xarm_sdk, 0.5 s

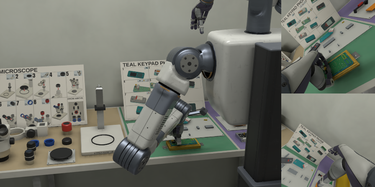R 543 29 1251, 0 0 -100, 100 0 0, 96, tips 15 -12 123, 21 106 124, 4 106 125, -13 107 122, -28 104 102. L 366 160 803, 1 -2 -100, -100 2 -1, 14, tips 17 -26 107, 17 -67 108, 7 -44 68, -10 -41 61, -21 -40 55. Base. Camera -1024 553 1530, 93 -16 -33, -17 -99 -1
right.set_servo_cartesian([543.0, 29.3, 1250.9, -180.0, 0.0, 90.0])
right.set_gripper_position(850)
right.move_thumb(14.9, -12.0, 123.1)
right.move_index(21.1, 105.6, 124.2)
right.move_middle(3.9, 106.3, 125.3)
right.move_ring(-12.5, 106.7, 121.6)
right.move_little(-28.1, 104.4, 102.2)
left.set_servo_cartesian([365.9, 160.1, 803.4, -179.4, -0.9, -91.1])
left.set_gripper_position(127)
left.move_thumb(16.9, -25.8, 106.8)
left.move_index(17.2, -66.5, 108.0)
left.move_middle(6.7, -43.8, 68.4)
left.move_ring(-9.7, -41.3, 60.9)
left.move_little(-21.2, -39.7, 55.3)
base.move(0.0, 0.0, 0.0)

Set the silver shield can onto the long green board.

right.set_servo_cartesian([542.9, 29.4, 1251.0, -180.0, 0.0, 90.0])
left.set_servo_cartesian([366.0, 160.2, 799.4, -179.3, -0.6, -91.2])
left.set_gripper_position(97)
left.move_thumb(17.9, -27.9, 105.8)
left.move_index(18.2, -63.6, 107.0)
left.move_middle(6.6, -43.7, 68.8)
left.move_ring(-9.8, -41.5, 60.8)
left.move_little(-20.3, -39.9, 56.1)
base.move(0.0, -0.2, 0.0)
